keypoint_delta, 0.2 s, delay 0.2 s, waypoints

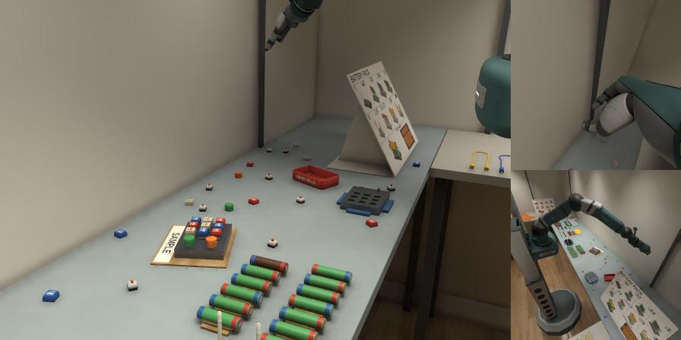R 40 93 1378, -56 82 9, 15 0 99, 16, tips 15 25 125, 15 69 126, 6 43 74. Base. Camera 426, 0 31 95, 100 -1 0

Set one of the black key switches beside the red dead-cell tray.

R500540500500500500500500500t500500500i500500500m500500500 B500500500
